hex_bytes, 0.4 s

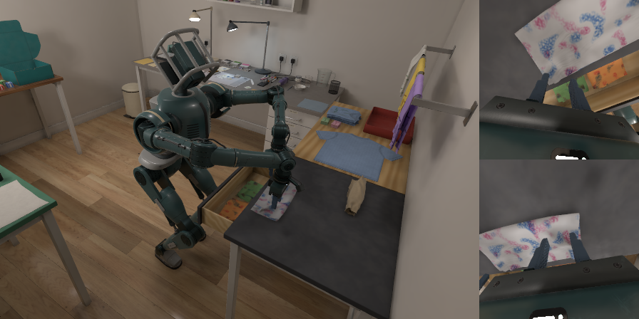R 200 778 838, -2 100 2, -48 1 -88, 40. L 219 776 1038, 4 99 -10, -94 1 -35, 40. Base. Camera 1592, 4 57 82, 100 -6 0

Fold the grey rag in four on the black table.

87672E819800800800A1F87D8AA82886984B4CFA30800800800
